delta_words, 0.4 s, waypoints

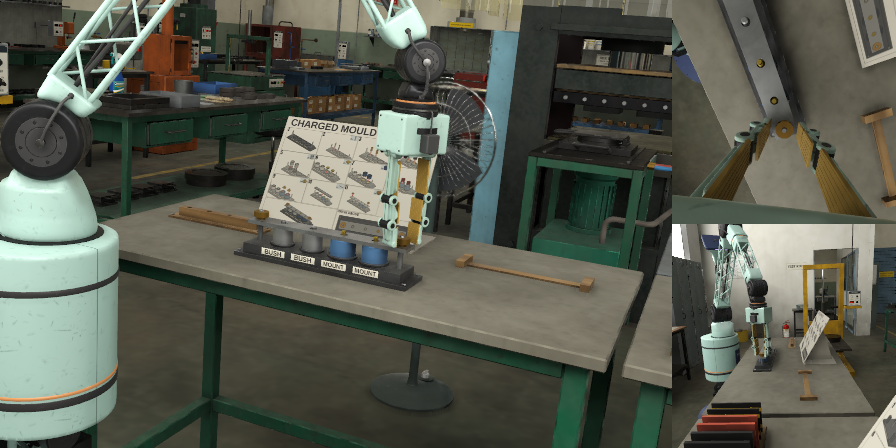R 163 375 1555, 0 100 0, 80 0 60, 52. Base. Camera 481, 2 23 97, 100 -8 0

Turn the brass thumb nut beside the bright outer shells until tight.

R right 0 tipaway 0 close 29 B500500500
